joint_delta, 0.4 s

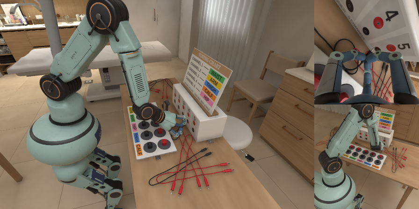R joints 29 33 130 135 43 -98, 480 -154 56, 74 10 -66, 36 -89 26, 5, tips 0 -11 133, 7 4 128, -10 8 133. Torso joints 272. Base. Camera 232 -704 612, 18 80 -57, 97 -24 -2

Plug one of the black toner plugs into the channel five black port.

R489556478614531466495t500504497i501500501m505495495
